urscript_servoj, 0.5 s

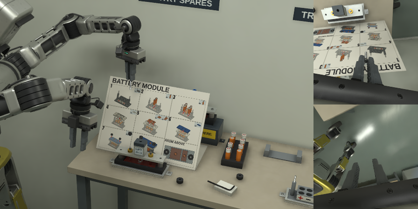R joints 117 1 -111 96 -61 79 12, 348 27 196, -5 -17 -98, 95 -30 0, 32. L joints 125 61 -111 87 -74 101 87, 449 372 309, 0 1 -100, -88 48 1, 9. Torso joints 477. Base. Camera 842 -1295 1078, -15 88 -46, 98 18 3
servoj([2.0352, 0.0130, -1.9396, 1.6782, -1.0728, 1.3708, 0.2124]) # right
rq_move(182) # right
servoj([2.1836, 1.0619, -1.9352, 1.5267, -1.2959, 1.7674, 1.5113]) # left
rq_move(234) # left
set_torso([0.477])
set_base([0.000, 0.000, 0.0000])

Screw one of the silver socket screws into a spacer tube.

servoj([2.0368, 0.0141, -1.9382, 1.6787, -1.0717, 1.3720, 0.2121]) # right
servoj([2.0483, 0.9804, -2.0362, 1.7612, -1.3269, 1.4684, 2.3288]) # left
rq_move(255) # left
set_torso([0.476])
set_base([0.000, 0.000, -0.0003])
